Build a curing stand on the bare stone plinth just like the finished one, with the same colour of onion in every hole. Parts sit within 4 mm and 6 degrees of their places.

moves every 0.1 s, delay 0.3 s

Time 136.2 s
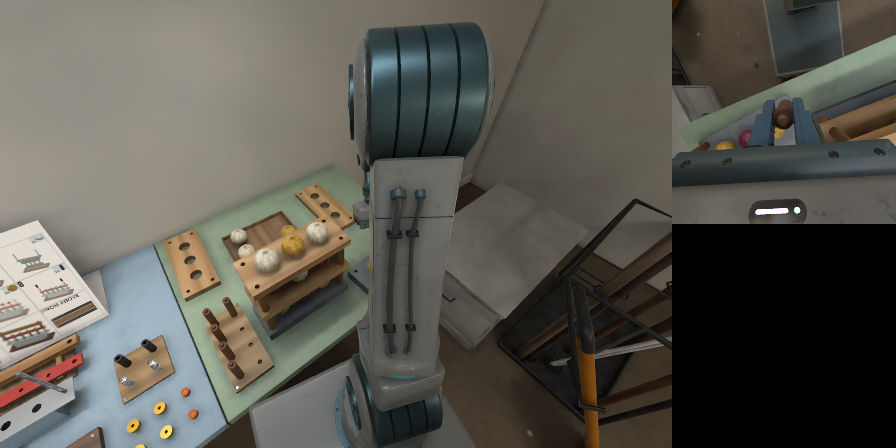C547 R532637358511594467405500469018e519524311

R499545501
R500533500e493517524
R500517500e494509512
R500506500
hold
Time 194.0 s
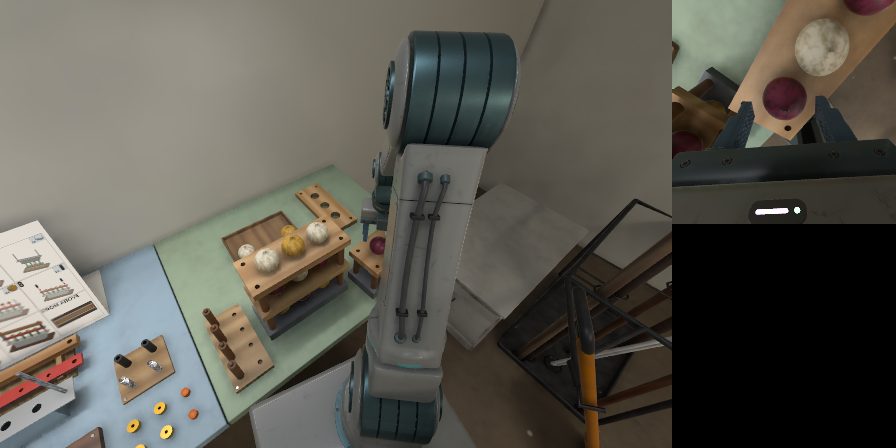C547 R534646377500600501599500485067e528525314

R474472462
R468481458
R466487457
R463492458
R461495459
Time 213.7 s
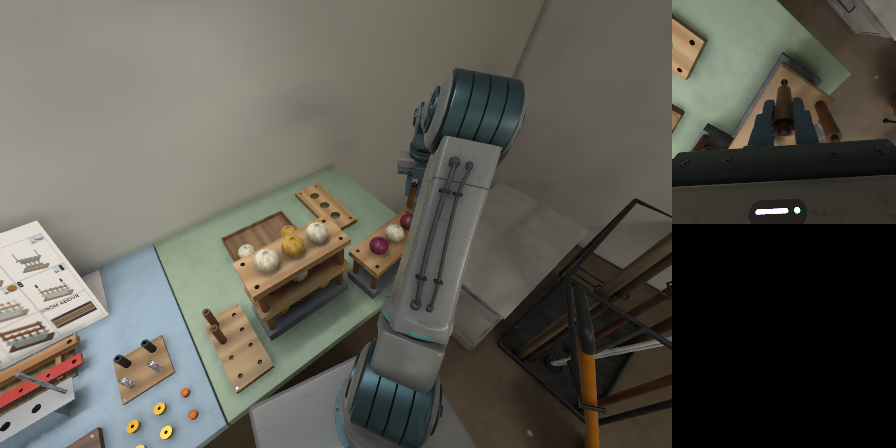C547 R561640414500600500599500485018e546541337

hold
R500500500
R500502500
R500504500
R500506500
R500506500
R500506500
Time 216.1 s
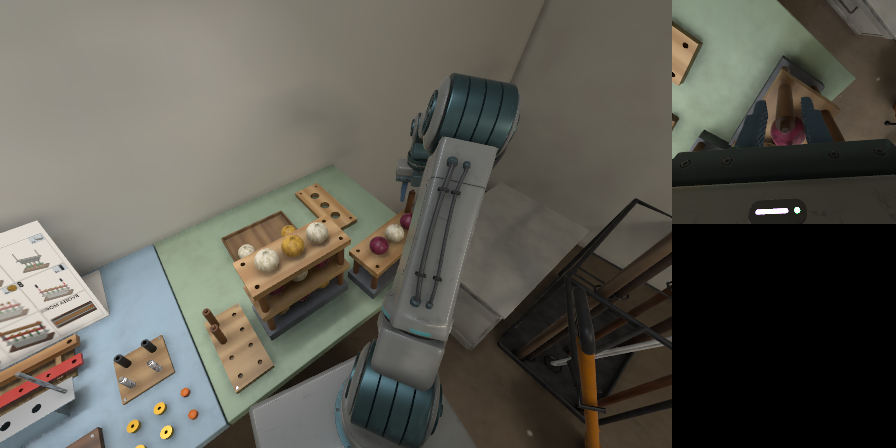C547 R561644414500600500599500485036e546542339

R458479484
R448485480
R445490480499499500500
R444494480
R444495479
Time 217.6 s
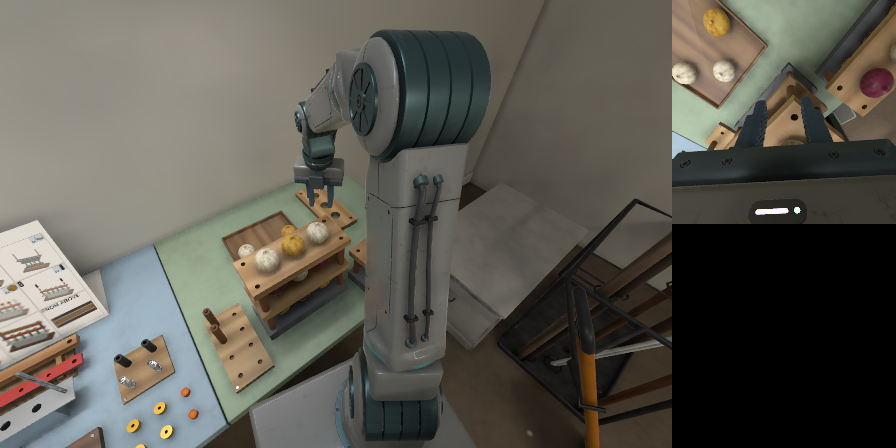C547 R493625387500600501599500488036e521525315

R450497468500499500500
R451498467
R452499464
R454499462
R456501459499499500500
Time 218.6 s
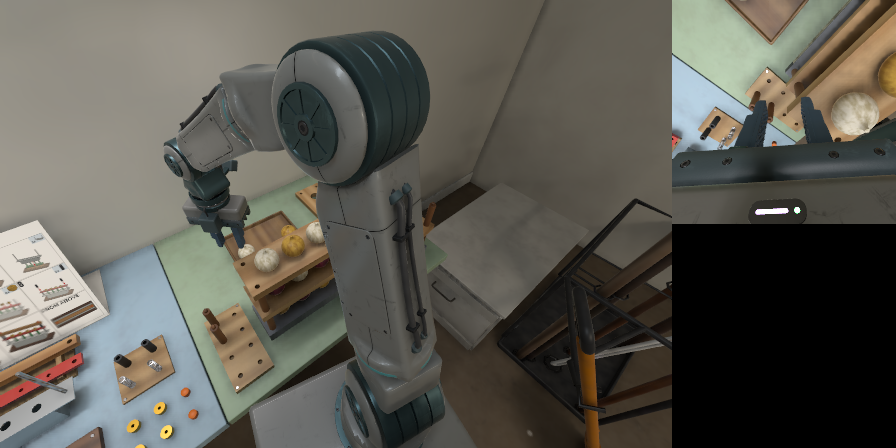C547 R444625352500600500599500490036e507524307

R484539461500499500500e481508509
R489546468
R494552478
R497553485
R499546492
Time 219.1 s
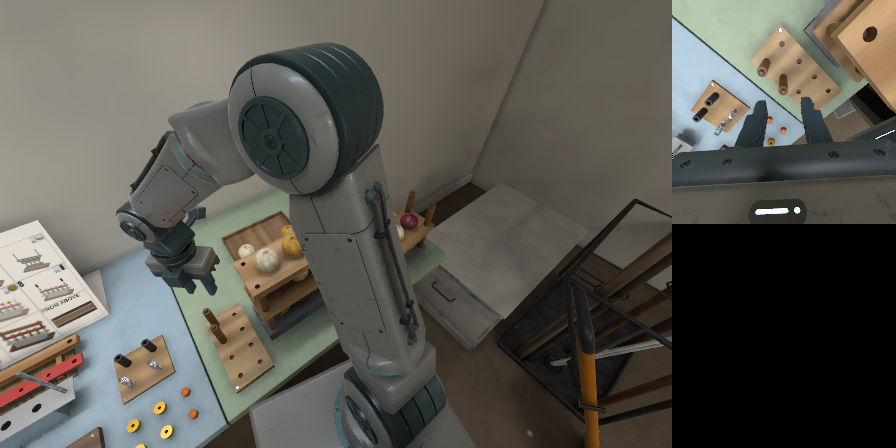C547 R432639331500600500600500492036e499525306

R500534496
R500518499
hold
hold
hold
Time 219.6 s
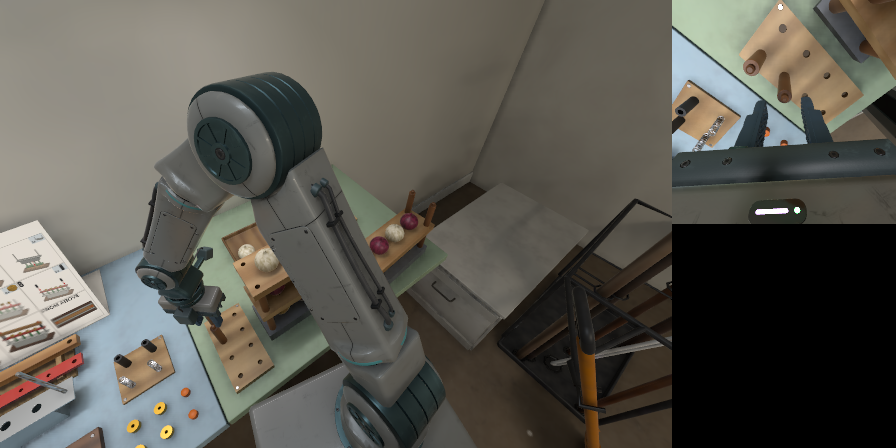C547 R431661325499600500600501492036e486533314

hold
R500510500
R500520500
R500529500
R500530500
R501525500
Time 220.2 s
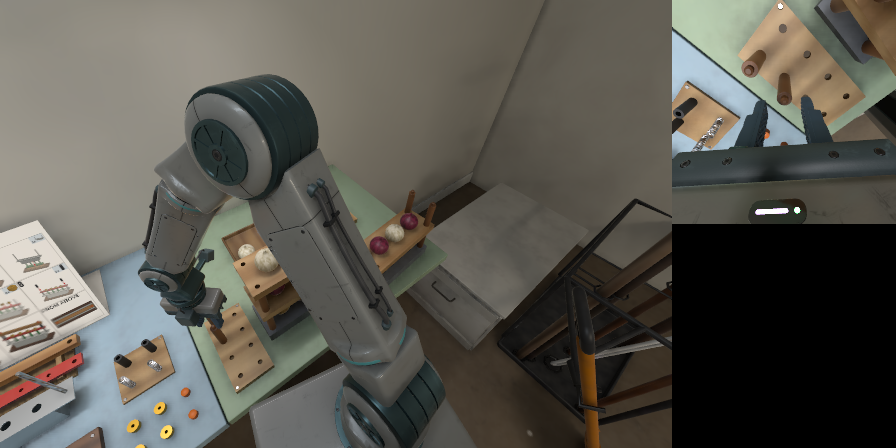C547 R431662325499600500600501492036e485534314

R500517500
R500508500
hold
hold
R500499500500499500473
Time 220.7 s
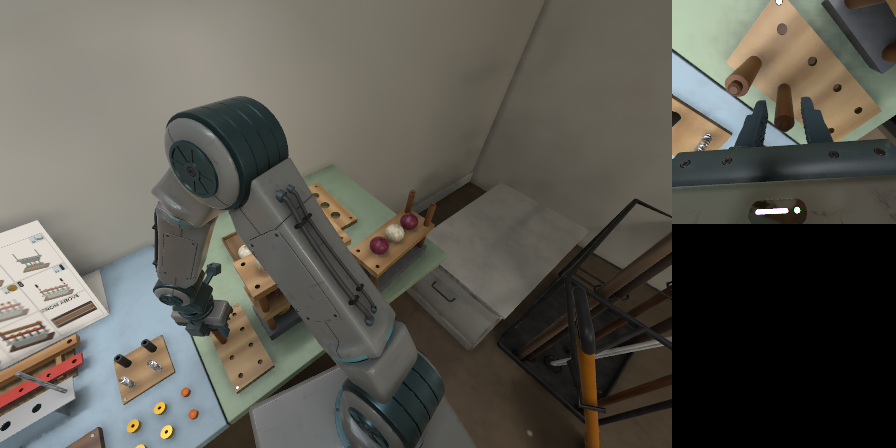C547 R431675325499600500600501492036e476540318

hold
hold
hold
hold
hold
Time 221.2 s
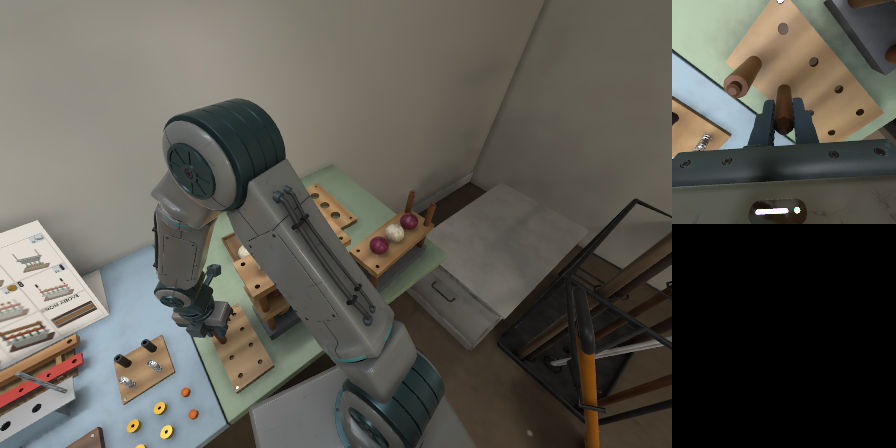C547 R431675325499600500600501493018e476541318

R501491500
R501481500
R505476496
R510477490
R518473484
R526466480
R533461480
R537461482
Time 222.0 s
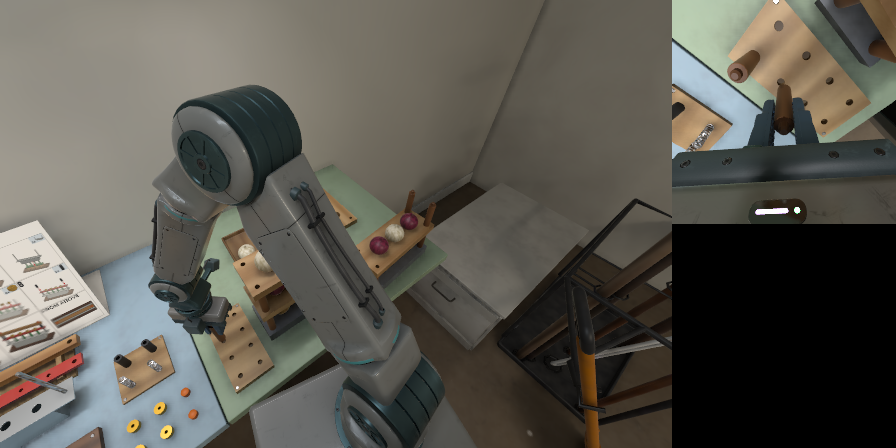C547 R433668323499600500600501492018e482536314

R540462488
R542463494
R545466502
R546469509
R547475517
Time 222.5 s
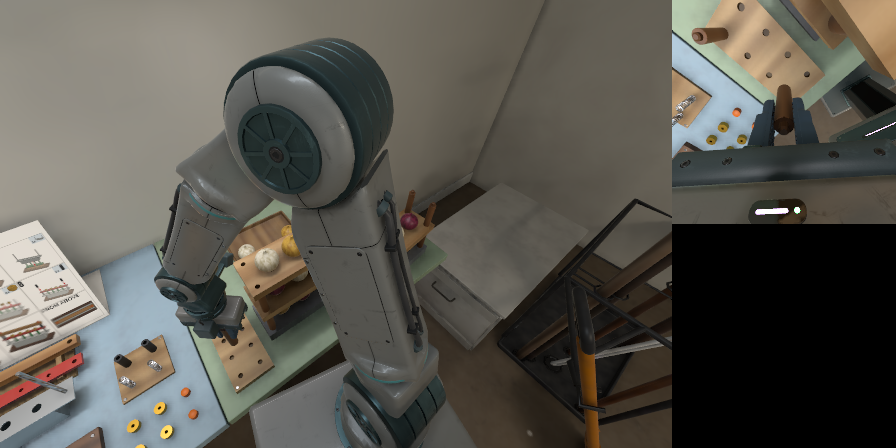C547 R449649314499600501600501493018e503522298

R548479523
R548485528
R547489531
R546494534
R546498536
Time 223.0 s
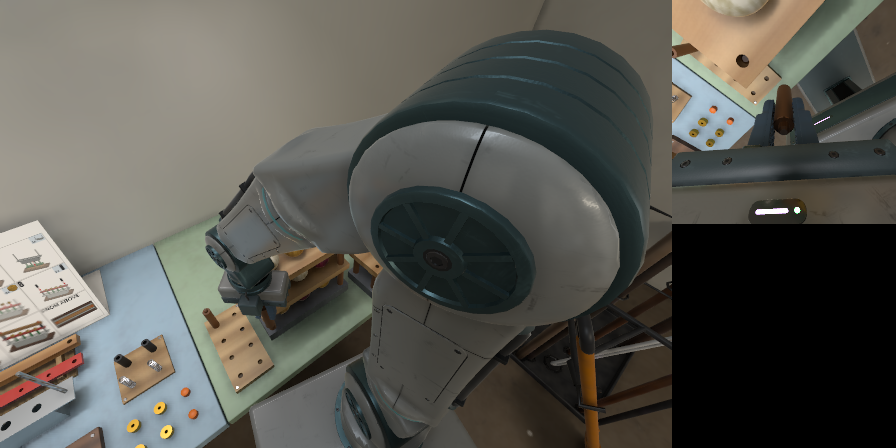C547 R472635320499600500600501493018e522518276

R546501536
R545503537
R545505537
R545508537
R546510536
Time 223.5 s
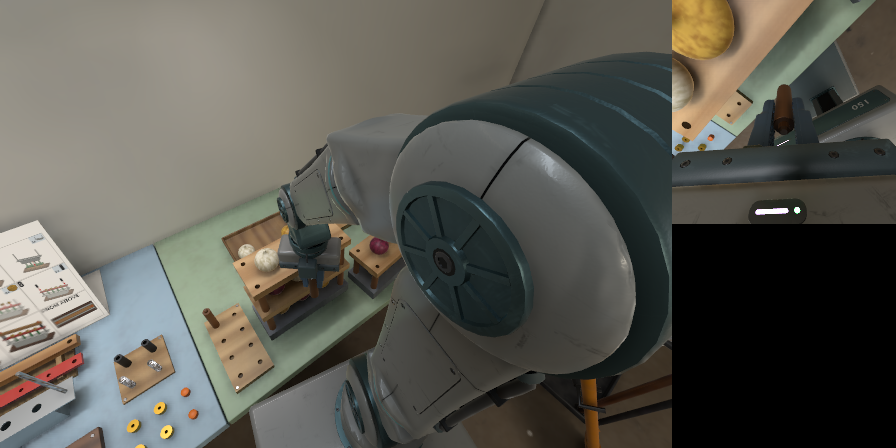C547 R495632336499600500600501493018e525518274

R546512535
R546513532
R544514529
R535514523
R525512516
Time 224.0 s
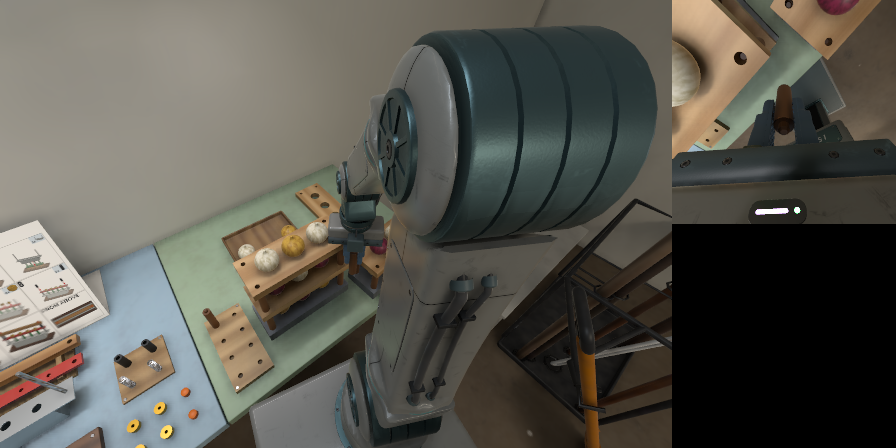C547 R517636353499600500600501493018e524518288

R513507508
hold
hold
hold
R500501500
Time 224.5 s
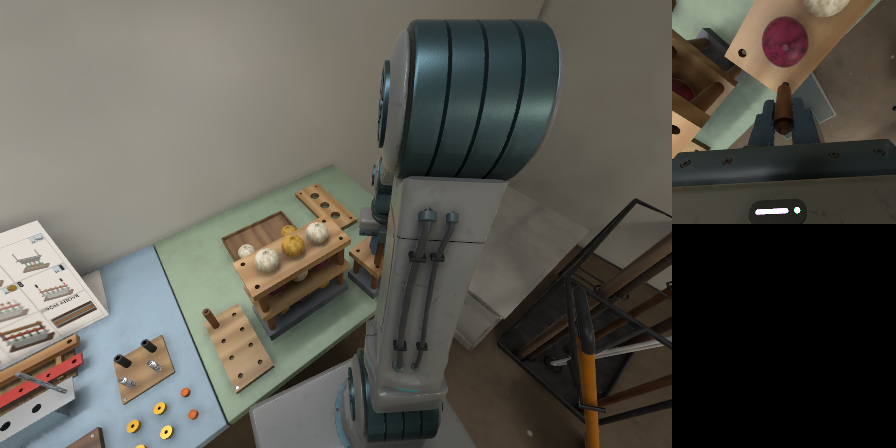C547 R532642363500600500600500493018e525520301

R500503500
R500505500
R500506500
R500506500
R500506500
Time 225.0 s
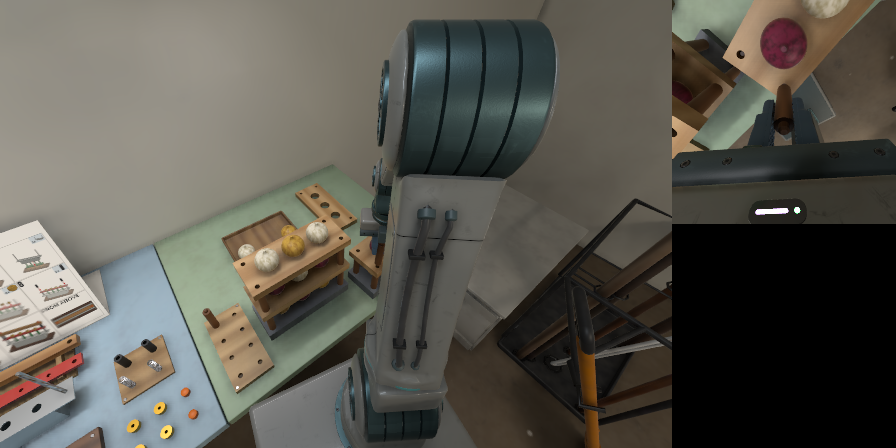C547 R532643363500600501600500493018e525520301

R500506500
R500505500
R500504500
hold
hold
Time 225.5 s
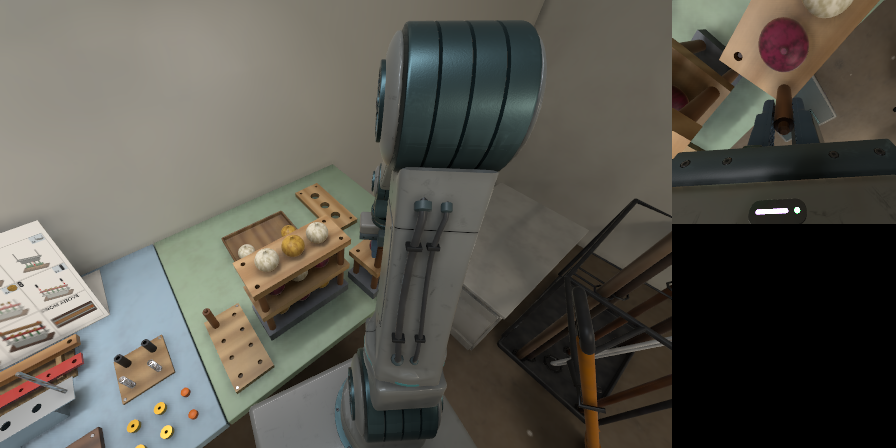C547 R532646363500600501600500493018e525521304

R500501500499501500518
hold
R500501500500500500500
hold
hold
hold
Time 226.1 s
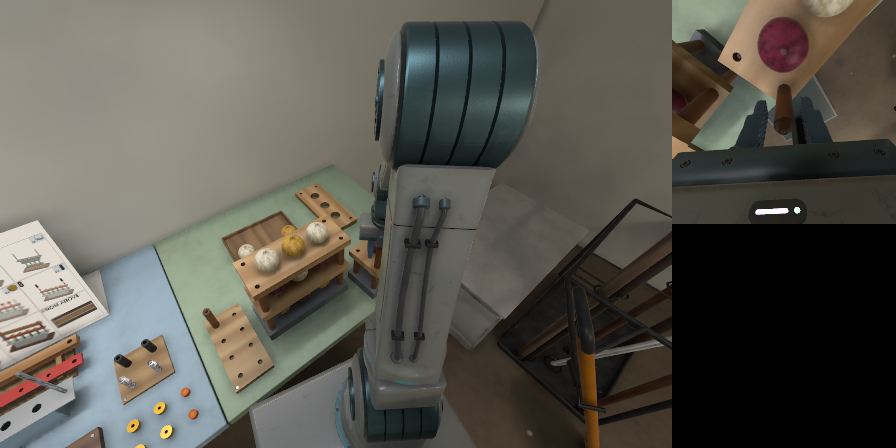C547 R532646363500600500600500492036e525521305

R500486500
R499472499
R494466495
R487471489500499500500
R474475481499498500500
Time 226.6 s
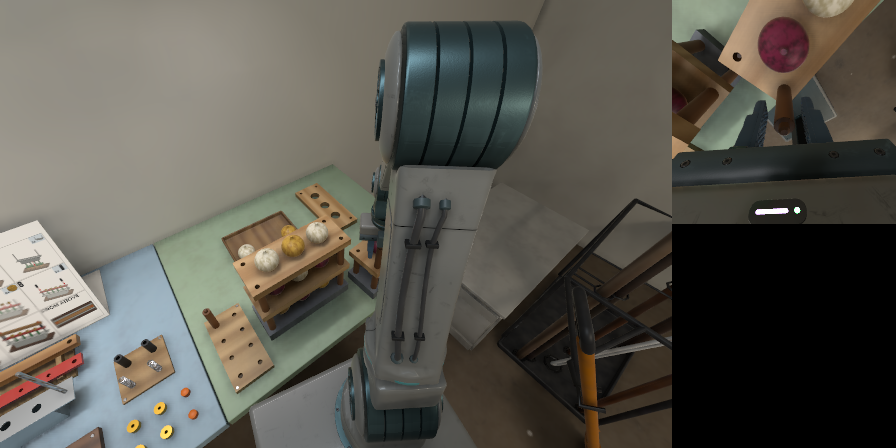C547 R532645363500600500600500492036e525521303

R463477473499497500500
R455481468500496500500
R453484468500496500500
R451487470500496500500
R449488472499496501500e499501476
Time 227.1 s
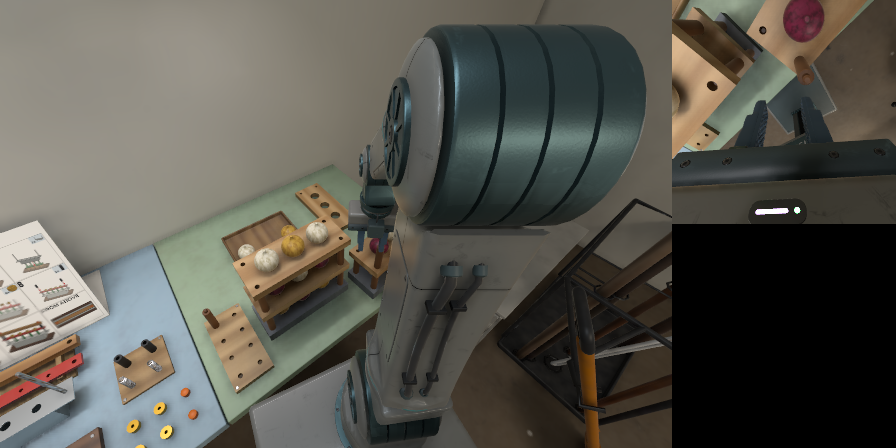C547 R523630356500600500600500494036e525518286

R447490473499496501500
R446492475500497501500
R445494477500497500500
R444495480500497501500
R442498483499496501500
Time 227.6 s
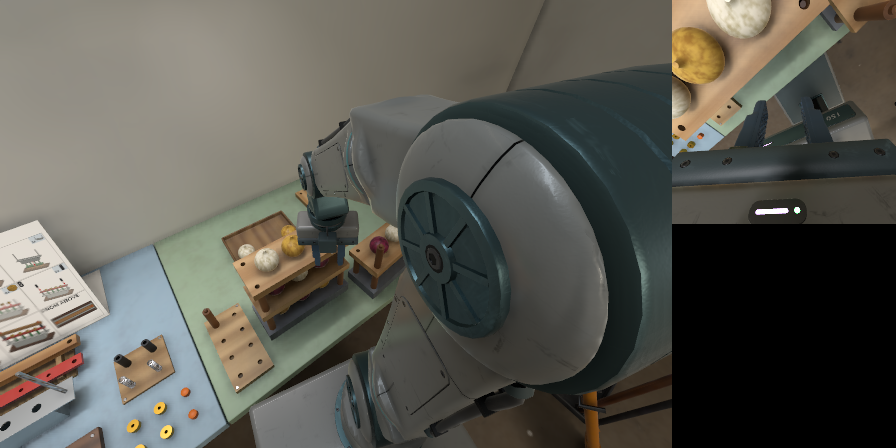C547 R498623341500600501600500501036e525518271

R441502486499496501500
R441506490499496501500
R440510493500496501500
R441515497500496501500
R443520501500496501500
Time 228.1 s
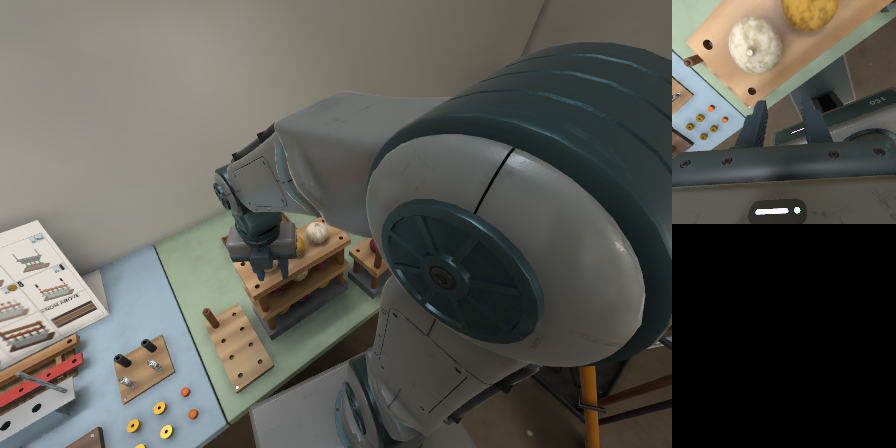C547 R470622332500600501600500507036e522518276

R446527505499496501500
R450533507500496501500
R456540509500496500500
R462545511500497501500
R470550511500498501500
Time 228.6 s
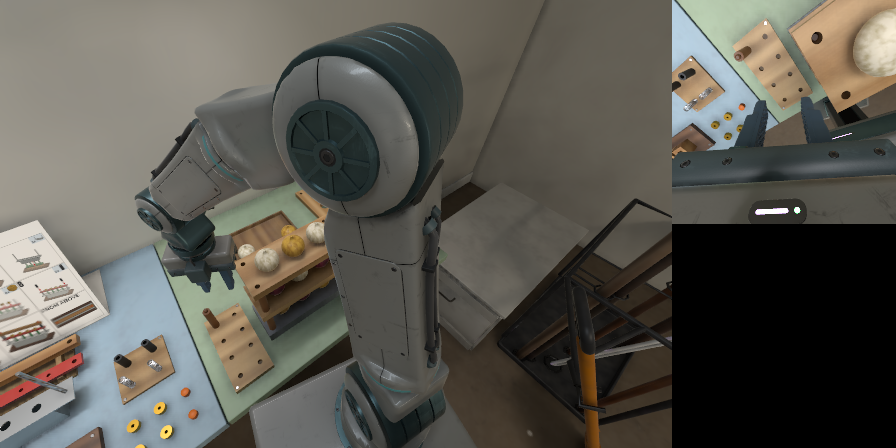C547 R442630330500600500599500514036e508521298

R478552509500498501500
R487545506
R494535504
R499519502
hold
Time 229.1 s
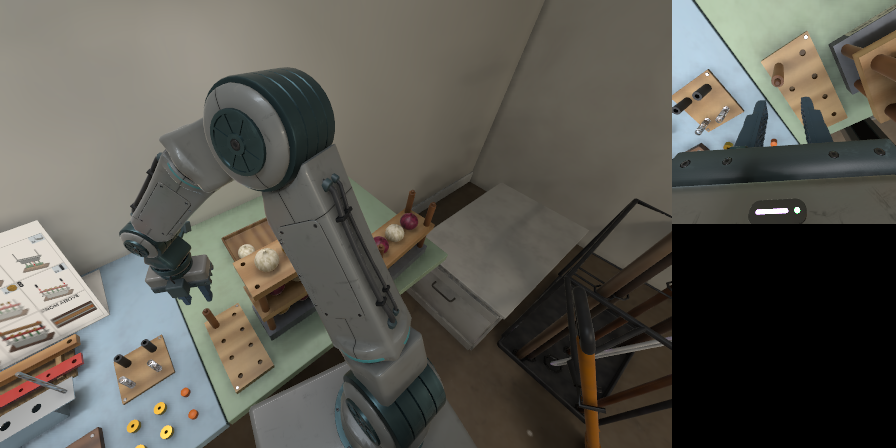C547 R425652334500600499598500519036e488534317

hold
R500500500
hold
R500506500
R500515500
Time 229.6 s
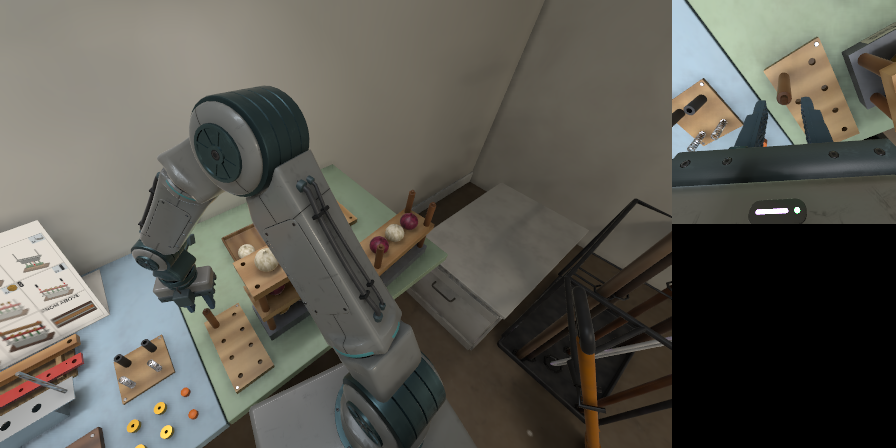C547 R423661335499600500598501520036e482538320

R500525499
R500530500
R501528500
R501521500
R500512500
hold
